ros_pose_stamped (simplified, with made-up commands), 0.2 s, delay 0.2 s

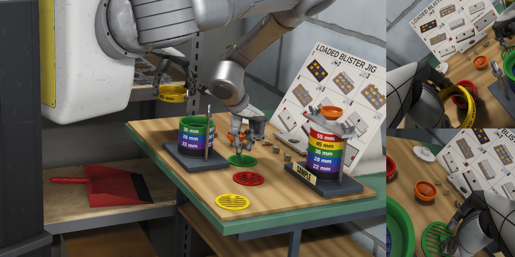R 604 -36 52, 0 0 -100, 100 -6 0, 11, tips 15 31 134, 17 70 135, 6 47 80, -11 43 72. L 584 218 151, 0 1 -100, -92 38 0, 88, tips 10 -1 134, 25 -104 137, 7 -105 136, -11 -101 131. Base. Camera -668 -1013 685, 69 63 -34, 69 -72 6
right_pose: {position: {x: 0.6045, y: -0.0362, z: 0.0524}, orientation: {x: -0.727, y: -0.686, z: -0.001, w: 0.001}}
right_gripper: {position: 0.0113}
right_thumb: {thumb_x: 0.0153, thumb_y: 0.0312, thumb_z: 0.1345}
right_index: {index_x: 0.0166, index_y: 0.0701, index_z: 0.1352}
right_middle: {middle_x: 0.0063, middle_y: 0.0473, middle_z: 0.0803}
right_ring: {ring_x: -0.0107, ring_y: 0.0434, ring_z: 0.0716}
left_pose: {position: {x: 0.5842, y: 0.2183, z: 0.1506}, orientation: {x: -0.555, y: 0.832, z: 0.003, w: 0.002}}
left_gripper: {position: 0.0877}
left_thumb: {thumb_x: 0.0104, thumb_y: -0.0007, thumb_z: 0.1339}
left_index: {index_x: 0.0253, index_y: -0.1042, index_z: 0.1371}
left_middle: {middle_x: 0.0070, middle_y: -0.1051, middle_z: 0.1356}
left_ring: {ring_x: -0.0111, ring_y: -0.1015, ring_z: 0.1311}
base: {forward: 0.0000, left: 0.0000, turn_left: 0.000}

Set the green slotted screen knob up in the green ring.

right_pose: {position: {x: 0.6040, y: -0.0362, z: 0.0334}, orientation: {x: -0.727, y: -0.687, z: -0.002, w: 0.001}}
right_gripper: {position: 0.0115}
right_thumb: {thumb_x: 0.0149, thumb_y: 0.0310, thumb_z: 0.1345}
right_index: {index_x: 0.0163, index_y: 0.0701, index_z: 0.1352}
right_middle: {middle_x: 0.0062, middle_y: 0.0474, middle_z: 0.0805}
right_ring: {ring_x: -0.0107, ring_y: 0.0434, ring_z: 0.0717}
left_pose: {position: {x: 0.5842, y: 0.2184, z: 0.1507}, orientation: {x: -0.555, y: 0.832, z: 0.003, w: 0.002}}
left_gripper: {position: 0.0730}
left_thumb: {thumb_x: 0.0034, thumb_y: -0.0247, thumb_z: 0.1331}
left_index: {index_x: 0.0243, index_y: -0.1002, index_z: 0.1381}
left_middle: {middle_x: 0.0075, middle_y: -0.0922, middle_z: 0.1356}
left_ring: {ring_x: -0.0108, ring_y: -0.0972, ring_z: 0.1314}
base: {forward: -0.0001, left: -0.0001, turn_left: 0.000}
